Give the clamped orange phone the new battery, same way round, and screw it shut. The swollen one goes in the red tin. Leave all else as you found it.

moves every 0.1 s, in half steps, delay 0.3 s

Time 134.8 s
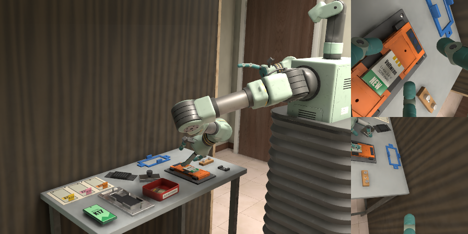C514 R586566679408532479473487595142t500418647i571541647m429541647e691594699 L510642625445568549449426544075t500545647i539477647m461477647e510573540

L358496487503472506500
L358498487503472506500
L359500489503472506500
L358504487503474508500
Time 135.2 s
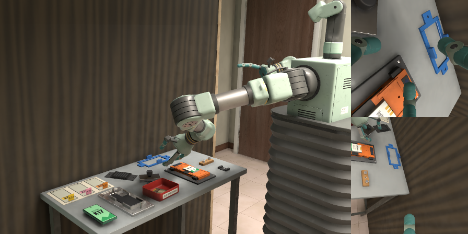C514 R586566679408532479473487596142t500418647i571541647m429541647e691594699 L490641623438566542445425538076t500546647i540477647m460477646e510569539

L360510487503474508500
L365516488503474508500
L373524489503474508500e500522567
L394534492503478508500
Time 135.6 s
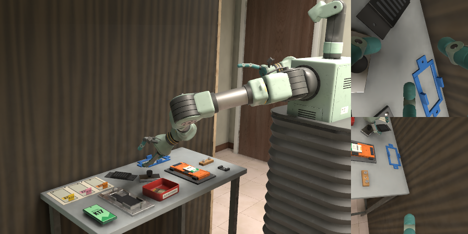C514 R586566679408533479473487596142t500418647i571541647m429541647e691594699 L467642621430564533443423528076t500546647i540477647m460477646e509569541

L420540492503482506500
L453532495
L479516495501494504500
hold
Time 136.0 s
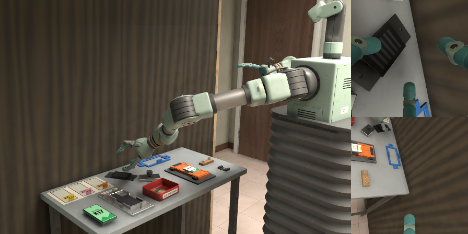C514 R585566679408533479473487596142t500418647i571541647m429541647e691594699 L445646619424561524442420518076t500546647i540477647m460477646e509572549

hold
hold
hold
hold
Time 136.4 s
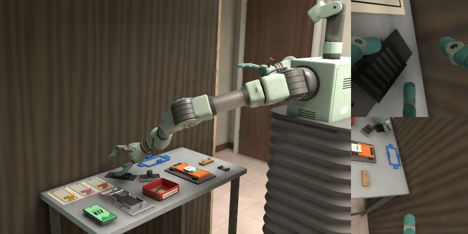C514 R586566679408533479473487595142t500418647i571541647m429541647e691594699 L439650619422559521443419515076t500546647i540477647m460477646e510575554

L504498501
hold
hold
hold
L508508497
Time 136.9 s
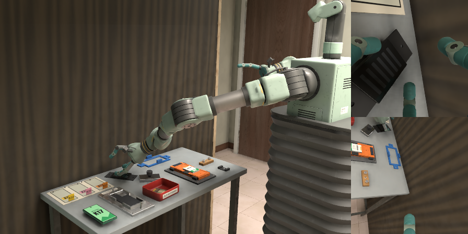C514 R586566679408533479473487595142t500418647i571541647m429541647e691594699 L439650619422559521443419515076t500546647i540477647m460477646e510575554

L512518496500500498500
L512524496
L508522497
L506518497
L504514497t500496500i496502500m504502500
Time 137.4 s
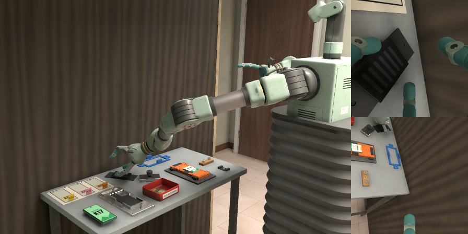C514 R586566679408533479473487595142t500418647i571541647m429541647e691594699 L440652619422559520443419515076t500546647i540477647m460477646e511577554

L504508499t500495500
L502504500t500495500i496503500m504503500
L502502500t500495500i496503500m504503500
Lt500499500i499500500m501501500
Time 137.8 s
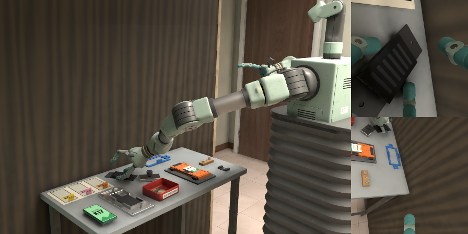C514 R586566679408533479473487595142t500418647i571541647m429541647e691594699 L440656618422559520443420515073t500544647i539478647m461478647e511579555

L504500499t500495499i494503499m506503499
Lt500492498i489505497m510505497
L504496499t500488497i485508496m515508496
L502492498
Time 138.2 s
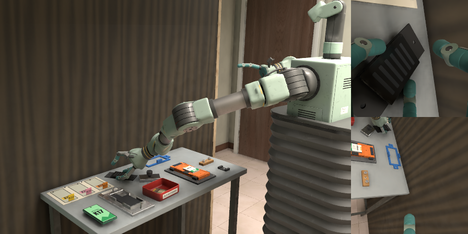C514 R586566679408532479473487595142t500418647i571541647m429541647e691594699 L440657618422559520443419515064t500539647i535480647m465480647e511579556

L502488498t500505502i499497501m502498501
L502484498m501496501
L502478500t500508502m502495501
L502474500i497497500
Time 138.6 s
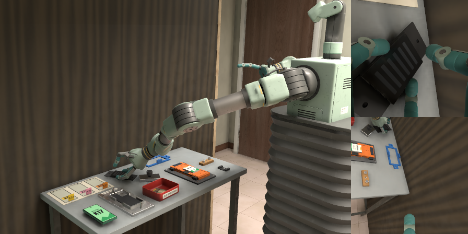C514 R585566679408533479473487595142t500418647i571541647m429541647e691594699 L440657618422559520443420515052t500528644i534485646m466485646e511579555

L502468500m503498500
L504466497i496499500m504499500
L504472497
Li496501499m504501499
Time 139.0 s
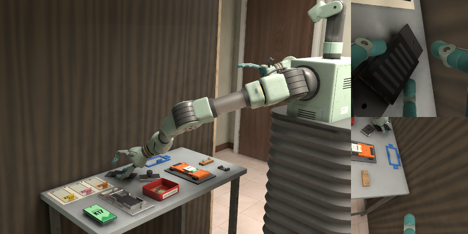C514 R586566679408532479473487595142t500418647i571541647m429541647e691594699 L440654619422559520443419515062t500537647i535480647m466480647e511577554

Li495502499m505502499
hold
Li495502499m505502499
Li494502499m505503499
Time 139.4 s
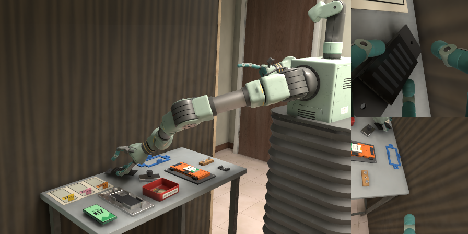C514 R586566679408532479473487595142t500418647i571541647m429541647e691594699 L440650618422559520443420515063t500537647i534479647m466479647e510575553

Li494503499m506503499
Li494503498
Li493503498
Lm507502498
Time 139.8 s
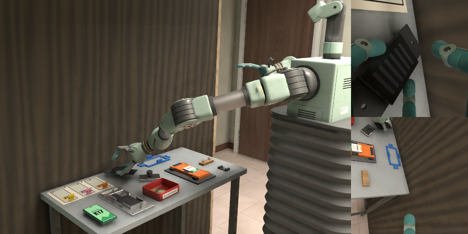C514 R586566679408533479473487595142t500418647i571541647m429541647e691594699 L440650618422559520443420515062t500537647i534480647m466480647e510575553

hold
L508492499i493501499
L525478502500504500500m508501499
L549462505500510500500
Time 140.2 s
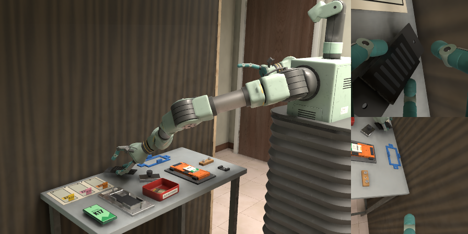C514 R586566679408533479473487595142t500418647i571541647m429541647e691594699 L440650618422559520443419515060t500537647i534482646m466481647e510575553

L584456508500516500500i492500499
L613458509500522498500
L633466510500526498500m509501498e498480458
L643472511500526498500
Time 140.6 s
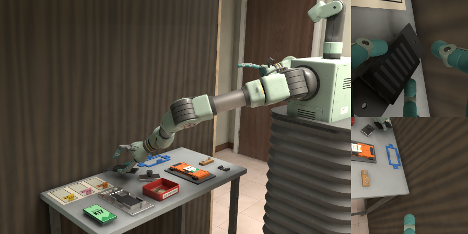C514 R585566679408533479473487595142t500418647i571541647m429541647e691594699 L445647619423559523443420517060t500537647i534482647m466481647e510573548

L649480512500528500500i491501499
L650484514500528500500m509501498
L650490514500528500500
L650494514500526500500i490501498m509501498
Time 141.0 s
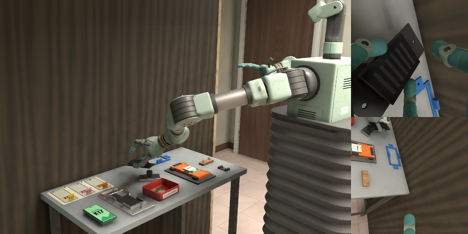C514 R586566679408532479473487595142t500418647i571541647m429541647e691594699 L465642621427560533445420524060t500537647i534481647m466482647e510570541

L650498514500526500500i490502498
L649504512500526500500m510500498
L642510513500528502500e508536523
L627518511502526502500i489502497e508538527
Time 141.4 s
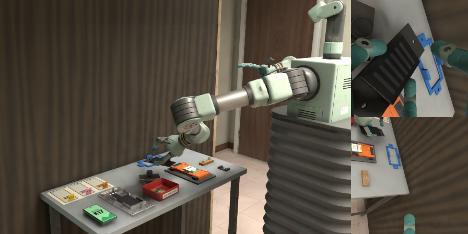C514 R586566679408532479473487595142t500418647i571541647m429541647e691594699 L489641624433560543449420532060t500537647i534481647m467482646e511573539

L600526509502522502500
L572530505502518502500
L543522502
L520512499500506500500i489502498
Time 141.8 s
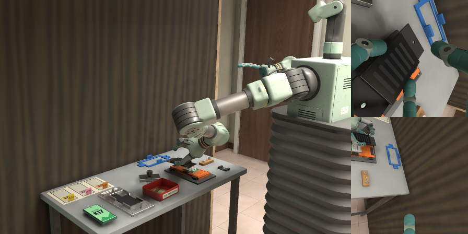C514 R586566679408532479473487595142t500418647i571541647m429541647e691594699 L511643626439559553455420539060t500537647i534481647m467481646e512579543

Lm511502498
Li488502498
hold
Lm512502498
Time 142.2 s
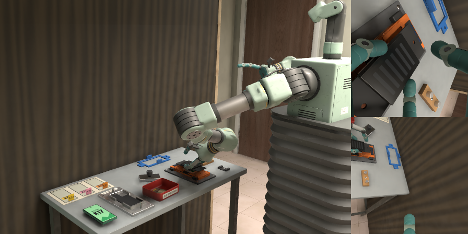C514 R586566679408532479473487596142t500418647i571541647m429541647e691594699 L518647627442559557458419541060t500537647i533481646m466481646e513582544

hold
hold
L500496498
Lm513502498
Li487502497
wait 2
L501506496502502500500
L501514492506504499500m514503497
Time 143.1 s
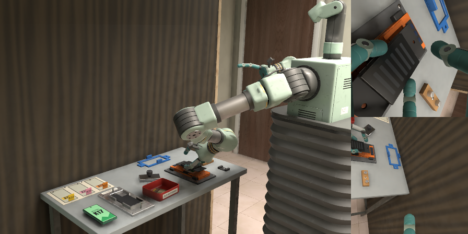C514 R586566679408532479473487595142t500418647i571541647m429541647e691594699 L518647627443559557458419542060t500537647i533481647m466481647e513582543

L501520492
L501518494
L502514498i486502497
L504510497
L504506499
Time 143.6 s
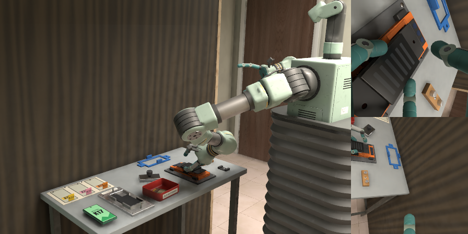C514 R586566679408532479473487595142t500418647i571541647m429541647e691594699 L517649626444558559458419540060t500537647i533481647m466481647e513582542

L506502501m515503496
L507500503
L507500503
L502498502
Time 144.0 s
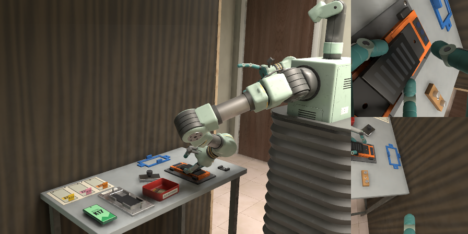C514 R586566679408532479473487595142t500418647i571541647m429541647e691594699 L518651626444558559458418540060t500537647i533482646m466481647e513583542

L498498500i485500498
L496498501i485499498
L494496499
Li484499497m515501497
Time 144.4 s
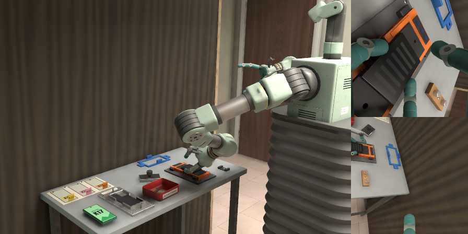C514 R586566679408532479473487596142t500418647i571541647m429541647e691594699 L518651626444558559458419540059t500537647i534483646m467482646e514584543

L498498500t500504500i488498497m512499497
Lt500505500i490497498m511498498
Li491497498m510498498
Li492497498
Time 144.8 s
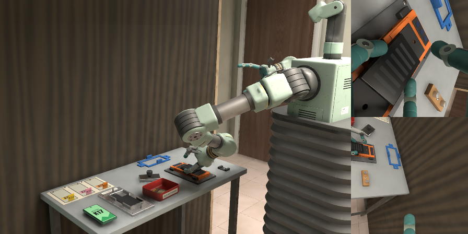C514 R586566679408532479473487595142t500418647i571541647m429541647e691594699 L517651627444558559458419540060t500537647i533481647m466482647e513583542

Lm510499498
Li493498499m509499498
Lt500503500i496496499m506498498
L502498500t500504500i498495499m504497498
L502496500i499495500m503497499
L504494497i500496500m502497499
L504492497i501497501m501498500
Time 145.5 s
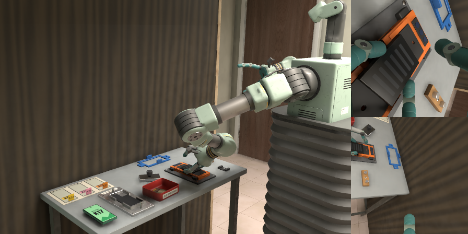C514 R586566679408532479473487596142t500418647i571541647m429541647e691594699 L517651627444558559458418540066t500543646i534479646m466479646e513583543

L502492498i502498500m500498500
L502490498i502498500
L502486498i502499500m499499501
L502482498i503502501m498500501
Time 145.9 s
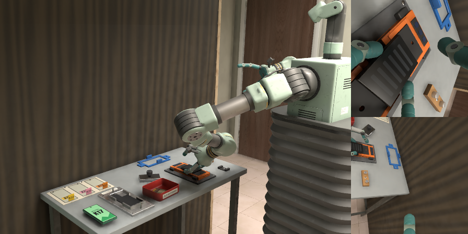C514 R586566679408532479473487596142t500418647i571541647m429541647e691594699 L517651627444558559458419540071t500546646i535475646m465476645e513583543

L502476500i503503501m497501501
L502472500m497502500
Li501501500m497501500
hold
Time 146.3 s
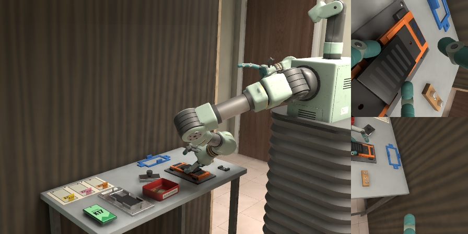C514 R586566679408532479473487595142t500418647i571541647m429541647e691594699 L517649627444558559458419540074t500546646i538475647m463475646e513582542

Lm499500500
hold
L502496498
hold
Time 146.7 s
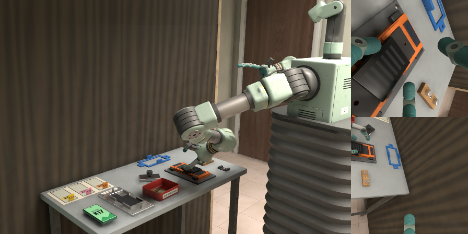C514 R586566679408532479473487595142t500418647i571541647m429541647e691594699 L517646627444558559458419540076t500546646i540477647m460477646e513581541

L505490505501494492500t500492500i493505500m507504500
L511478517504482473500t500488500i490506500m510506500
L520470535506462448500t500488500i490506500m510506500
L530468552509442424500t500488500i489506500m510506500e490482566
L541474569508422408500t500488500i489506500m510506500e492484596
L549482582505408402500t500488500i489506500m510506500e496482618
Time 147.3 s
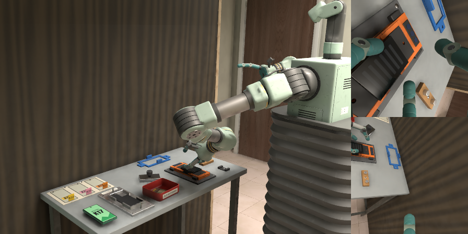C514 R586566679408532479473487595142t500418647i571541647m429541647e691594699 L518644628445561557450422537060t500537647i533481647m467480647e512580543

L554490589500398405500t500499499i497502499m502501499
L556500591492392410500t500495498i493504497m507504497
L554512587485386417500t500499500i499501500m502501500
L548524580476382425500t500495499i494503498m505503499
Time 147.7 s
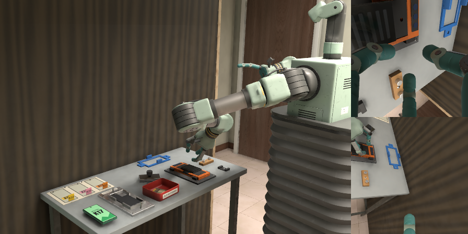C514 R586566679408532479473487596142t500418647i571541647m429541647e691594699 L523642637458580543414449509036t500525647i523487647m477486647e511578554

L540534563472388437500t500493498i491505497m508505497
L529540544472406452500t500499501i499501501m501501501
L518536526479432469500t500500501i500501500m501501500
L510524511t500497499i496503498m504503498
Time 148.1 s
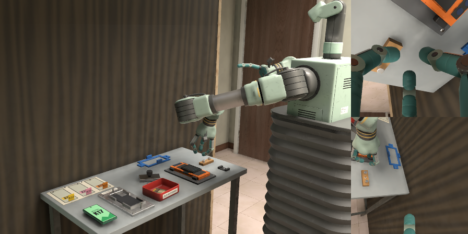C514 R586566680408532479473487596142t500418647i571541647m429541647e691594699 L532645652484598515415494447025t500521645i517490645m482489645e516577581

L504510501495482493500t500501500i503498501m498499501
Lt500502501i503498502
hold
hold
